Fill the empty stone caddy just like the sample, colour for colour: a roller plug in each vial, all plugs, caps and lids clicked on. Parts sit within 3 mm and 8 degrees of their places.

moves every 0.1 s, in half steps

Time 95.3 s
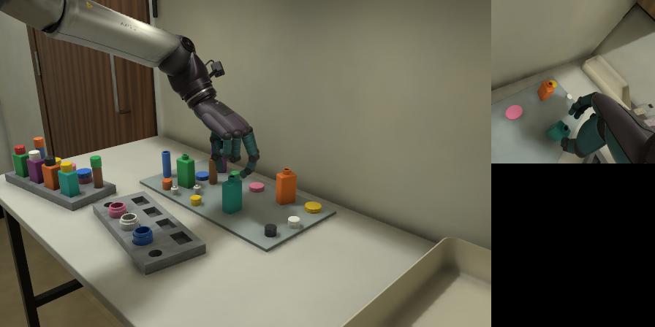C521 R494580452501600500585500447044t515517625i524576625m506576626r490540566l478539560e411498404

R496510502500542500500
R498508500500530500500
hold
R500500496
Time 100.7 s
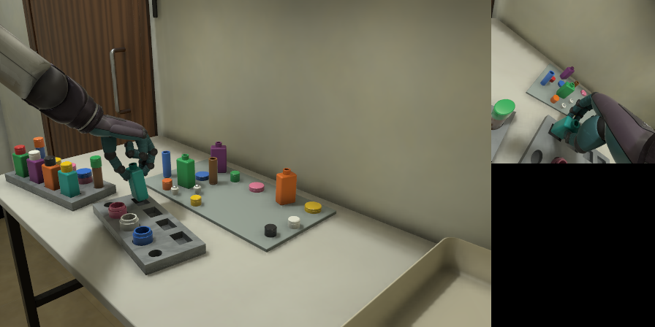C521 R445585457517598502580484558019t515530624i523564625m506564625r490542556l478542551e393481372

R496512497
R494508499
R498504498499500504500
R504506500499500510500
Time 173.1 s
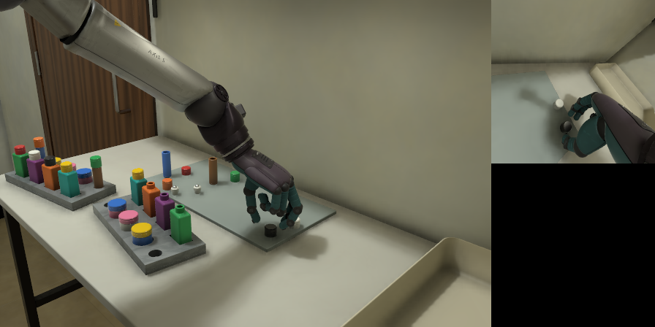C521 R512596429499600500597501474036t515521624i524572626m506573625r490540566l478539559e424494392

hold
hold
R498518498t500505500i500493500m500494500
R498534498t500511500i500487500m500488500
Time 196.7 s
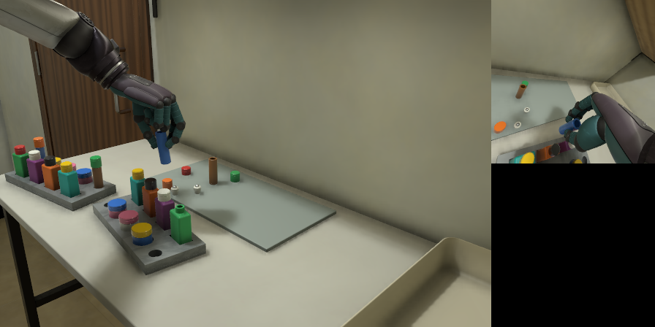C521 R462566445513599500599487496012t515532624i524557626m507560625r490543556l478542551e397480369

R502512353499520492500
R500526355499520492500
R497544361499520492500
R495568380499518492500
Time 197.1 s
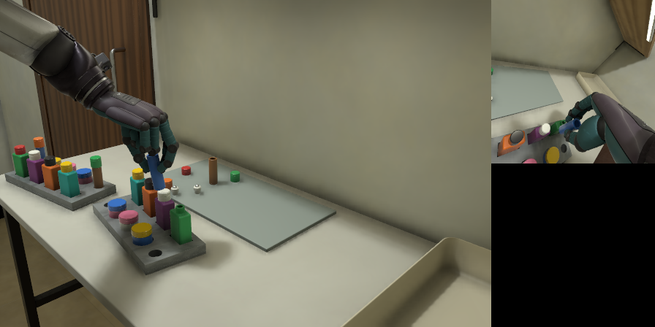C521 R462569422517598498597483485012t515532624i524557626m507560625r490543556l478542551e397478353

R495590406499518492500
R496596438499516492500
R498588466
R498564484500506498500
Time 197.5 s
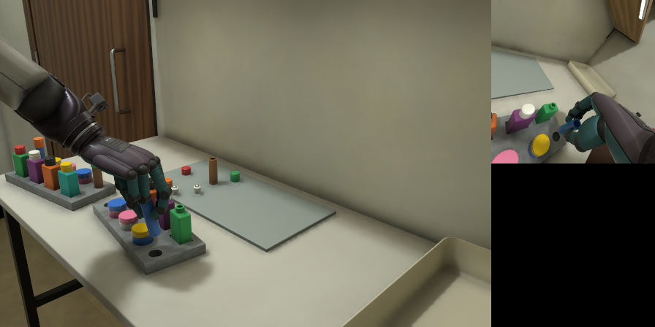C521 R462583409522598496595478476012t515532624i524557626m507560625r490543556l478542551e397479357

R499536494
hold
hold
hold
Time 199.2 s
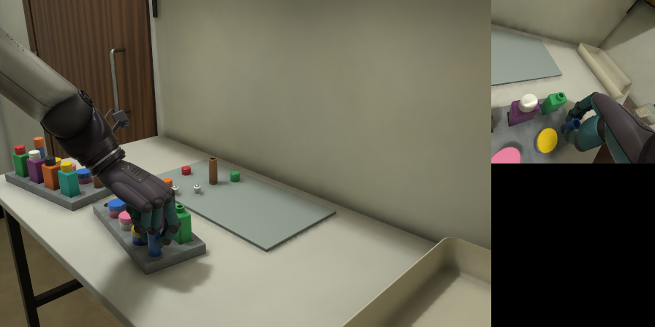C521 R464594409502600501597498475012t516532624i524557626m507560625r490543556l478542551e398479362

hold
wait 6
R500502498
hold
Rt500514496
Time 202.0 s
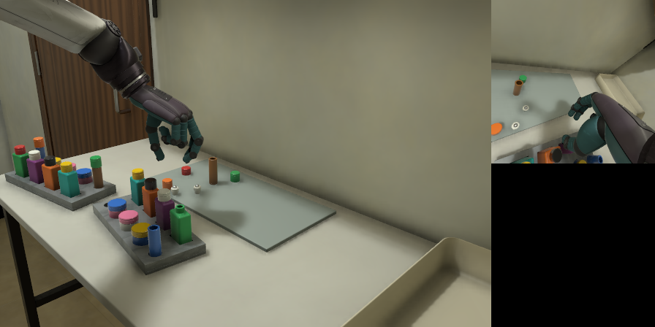C521 R467572450501600500600499494036t515521624i523572625m507573625r490540566l478540559e400483378

R499500643500484500500
R497502643502484500500
R495510642502484500500
R495522640502484500500
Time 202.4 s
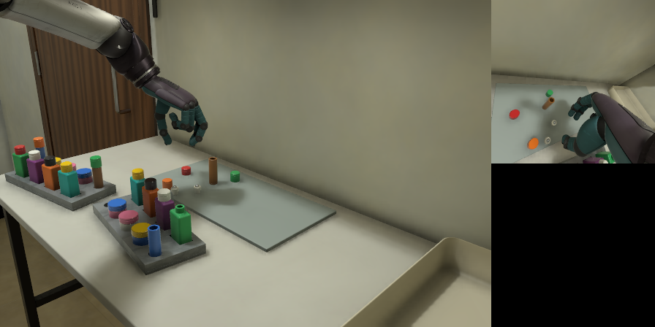C521 R467572474501600500600499503036t515521624i523572625m507573625r490540566l479539559e403490395

R492542634500482500500
R491562622502484500500
R492586596502484500500
R494600567502486500500
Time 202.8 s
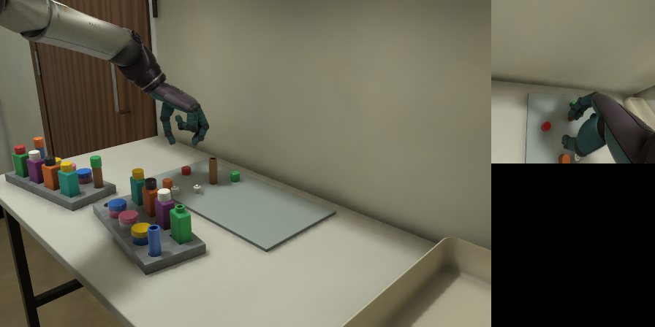C521 R465581495500600500599500512036t515521624i523572625m507573625r490540566l479539559e406502410

R496596537502488500500
R500580514
R500550502
hold
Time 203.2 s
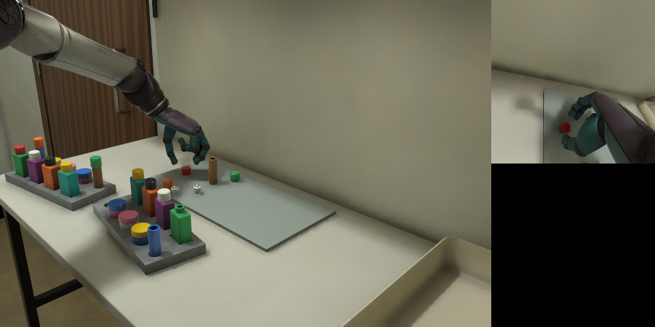C521 R465595500500600500598500517036t515521624i523572625m507573625r490540566l479539559e407509416

hold
R500500496
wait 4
R500496496
hold
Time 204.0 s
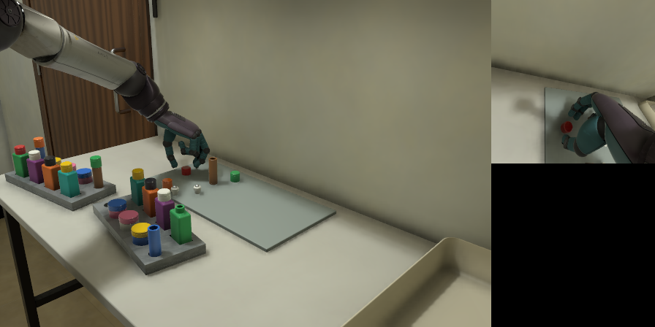C521 R465596500500600500598499517036t515521624i523572625m507573625r490540566l479539559e407509417

hold
hold
R500516498t500506500i500496500m500495500
R502530498t500512500i500490500m500489500
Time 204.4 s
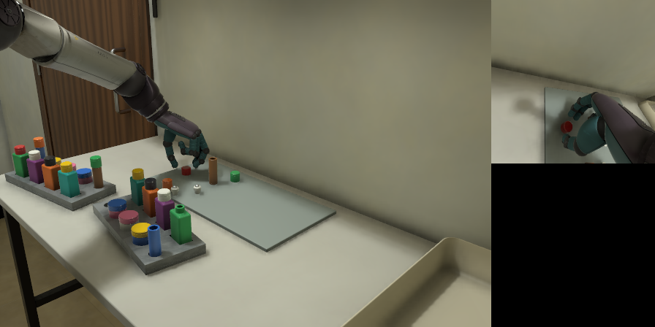C521 R465597500500600500598500517031t515524624i523570625m507570625r490540566l479539559e407509417

Rt500512500i500489500m500489500
R502512498500500502500t500510500i500490500m499490500
Rt500504499i500501500m499499500
Rt501510496i499499499m499498498r500500497l500500498
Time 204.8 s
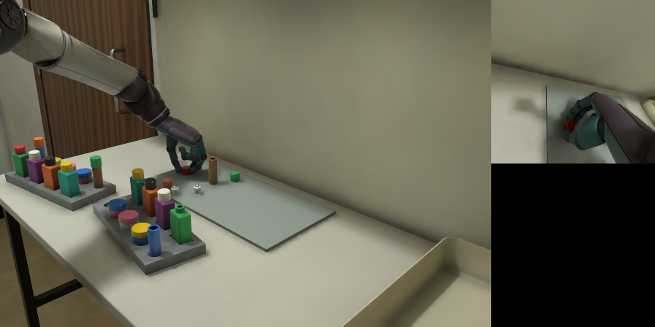C521 R465600500500600500598500517017t515531625i524563625m506563626r490540566l479539559e407510418

Rt501516494i499496498m500495497
Rt501514495i499494498m500494497r500500497l501500497
Rt501513496i499492498m500492497r500500497
Rr500500497l501501498
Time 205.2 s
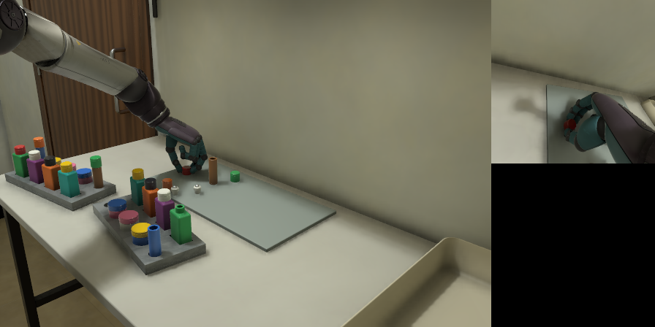C521 R465600500500600500598500517015t515533624i524563625m506563625r490540562l479540556e407510418

Rr500500497l500500498
Rr500500497l500500498
R500486496500500498500
R500462496500502498500r500501497l500501498
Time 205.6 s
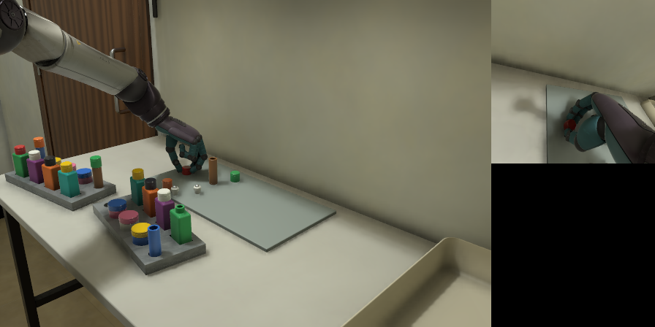C521 R465599500500600500598500517015t515533624i524563625m506563625r491540559l479540554e407510418

R501430490499506494500
R502398480501512492500
R505388457501514488500t500513496r499501499l500501499
R508390431500516486500
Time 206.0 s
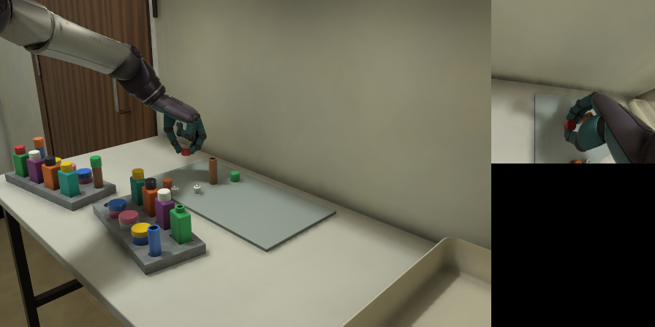C521 R465586498504600500599496512015t515533624i524563625m506563625r490541557l479541552e404505413

R512408404500518484500
R514428385500518484500r500502499l500500499
R516450371500518482500
R514470365498518484500
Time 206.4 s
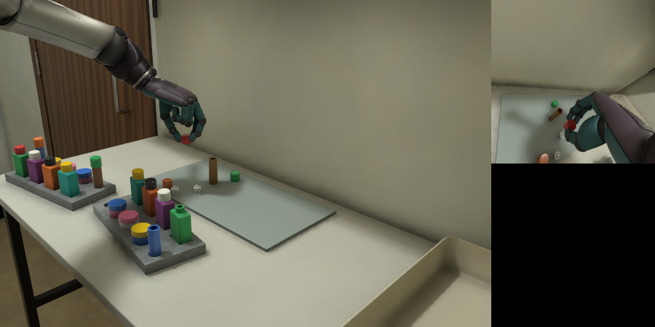C521 R468573478514599500599486502015t515533624i524563625m506563625r490543556l478542551e399495402

R511484362498518484500
R509494360498518484500
R507498358498518484500
R505500356498518484500
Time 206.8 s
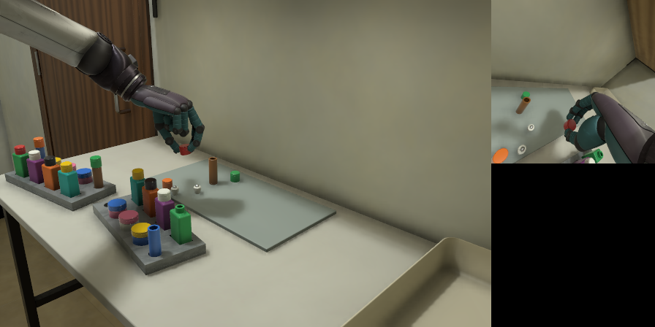C521 R470571456523597497597477492015t515533624i524563625m506563625r490543556l478542551e394487389

R503504359500518484500
R501508359500520484500
R499516363500518484500
R496524371498518484500
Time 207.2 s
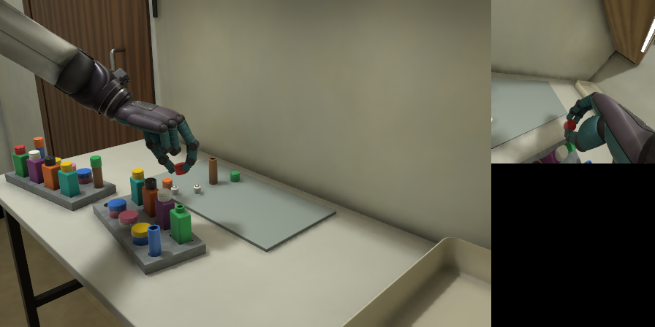C521 R470573433531595495593468482015t515533624i524563625m506563625r490543556l478542551e392482376

R495532394498514486500
R497540426499512490500
R499538456499508494500
hold
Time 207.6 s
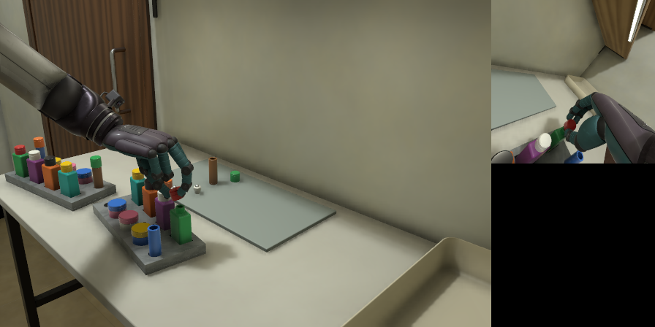C521 R470579422536593493590463476015t515533624i524563625m506563625r490543556l478542551e392481373

hold
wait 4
R500500498
R500500500
hold
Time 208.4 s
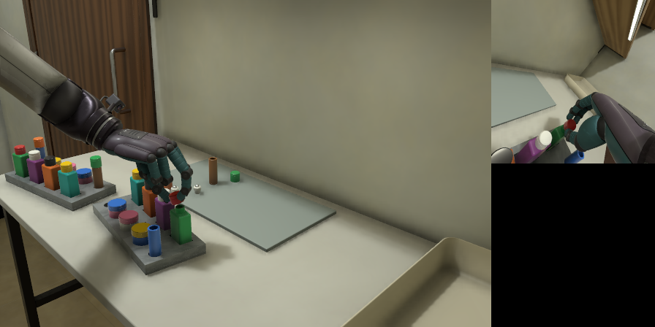C521 R470580421536593492590463476015t515533624i524563625m506563625r490543556l478542551e391482375

hold
hold
R501506496500500498500t501513496i498492497
R501512494502500498500
R505514493
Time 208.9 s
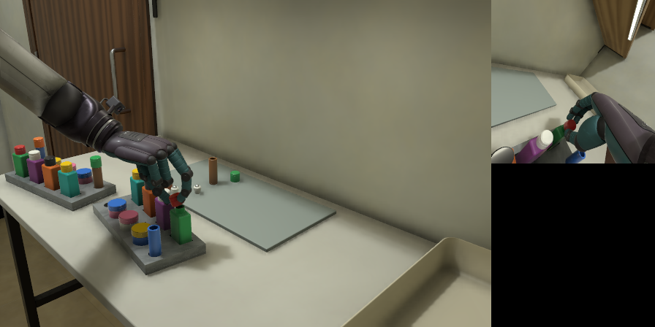C521 R470581421537593492589462476015t515533624i523562625m506563625r490543556l478542551e391482376

R509508495
R509504495
R507502495
R505504495503500508500
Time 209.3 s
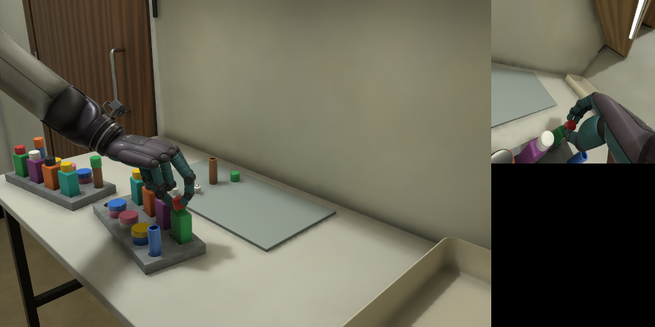C521 R471582421537593493589462476015t515533624i523562625m506563625r490543556l478542551e391483377

R505504495506500519500
R507504495510500531500
R509504495511500541500
R511502495512500545500
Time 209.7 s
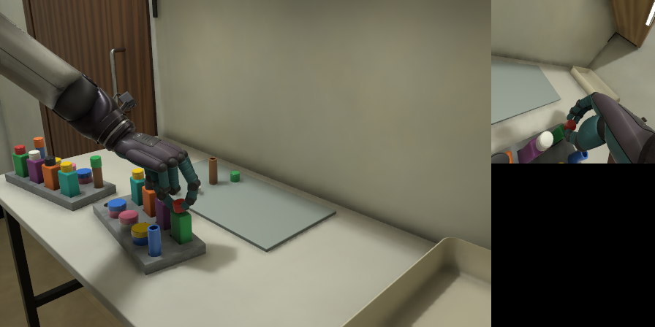C521 R472583421521598497594479474015t515533624i523562625m506563625r490543556l478542551e394481373

R511502495512500545500
R508500497510498533500
hold
hold
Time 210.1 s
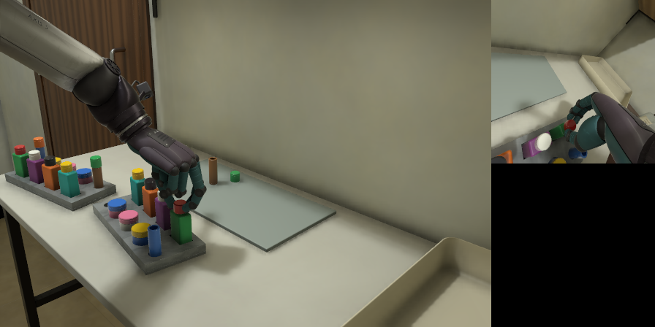C521 R472584421503600502597497474015t515532624i523562625m506563625r490543556l478542551e397480370

hold
hold
Rt501510497i499495498m500494498
R500498496t500503499i500498499m500498499
R500494496t500499500i500501500m500501500
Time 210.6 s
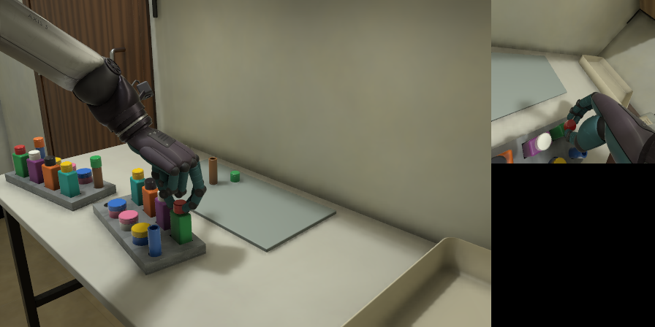C521 R472584421503600502597497475016t515532624i523563625m506563625r490543556l478542551e397480369

R500490496t500497500i500503500m500503500
R502478498t500496500i500505500m500505500
R504470498500500498500t500493500i500508500m500507500r500498504l500499504
R509468495498500496500i500505500m500504500r500499503l500499503
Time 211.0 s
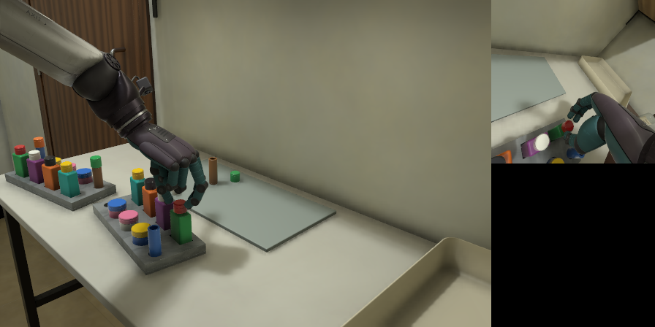C521 R473581421503600502597497474027t514527624i523568625m506568625r490543557l478541552e397480367

R517474492495500493500r500498507l501498506
R527484487493502489500i500500501r500499504l501499503
R530492484492502487500r500500504l500500503
R525502487495500489500r500500502l500500502
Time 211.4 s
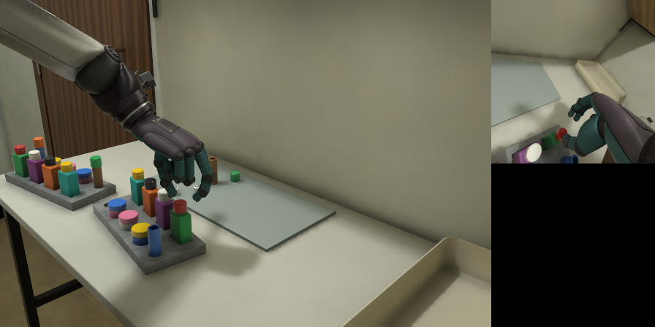C521 R476578419508600498596492474032t514523624i523571626m506570625r490541563l478540557e397480367

R517510490497500492500t501500500r500500502
R507518493r500500502
R501522496r500500502l501500501
R498522496r500499501
